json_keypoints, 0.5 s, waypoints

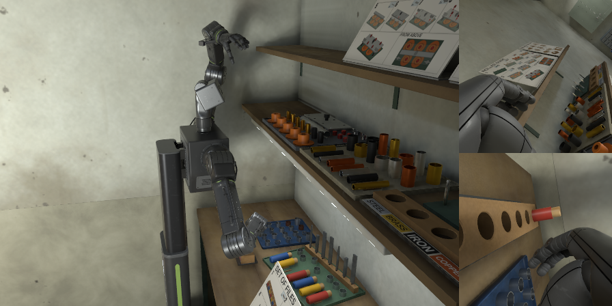R 270 -44 891, 48 33 -81, -33 93 19, 46, tips 13 10 105, 20 69 106, 6 68 105, -9 34 55, -18 33 50. L 180 -84 1701, 30 -53 -80, -18 79 -59, 81, tips 13 10 103, 18 -89 104, 3 -90 105, -11 -90 102, -24 -88 86. Base. Camera -227 -1563 1816, 23 92 -32, 97 -25 -2
{"right": {"points": [212.1, -83.6, 988.7, 280.7, -74.4, 885.2, 259.2, -13.1, 897.5], "thumb": [12.7, 10.1, 104.6], "index": [19.7, 69.0, 105.7], "middle": [5.7, 68.4, 104.9], "ring": [-8.6, 34.1, 55.3], "little": [-18.1, 33.3, 49.6]}, "left": {"points": [144.4, -20.5, 1796.6, 170.7, -44.3, 1671.4, 189.3, -123.4, 1730.7], "thumb": [12.6, 10.3, 103.3], "index": [17.7, -89.0, 104.3], "middle": [3.3, -89.5, 105.3], "ring": [-10.5, -90.1, 102.1], "little": [-23.7, -87.9, 85.7]}, "base": [0.0, 0.0, 0.000]}

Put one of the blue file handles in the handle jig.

{"right": {"points": [356.4, -161.7, 994.9, 362.6, -199.8, 876.5, 351.9, -134.2, 873.5], "thumb": [13.2, 9.5, 104.5], "index": [19.7, 69.1, 105.7], "ring": [-8.7, 34.2, 54.9], "little": [-18.2, 32.3, 49.7]}, "left": {"points": [145.0, -20.6, 1796.5, 171.1, -44.3, 1671.3, 189.7, -123.5, 1730.5]}, "base": [0.1, 0.0, 0.000]}
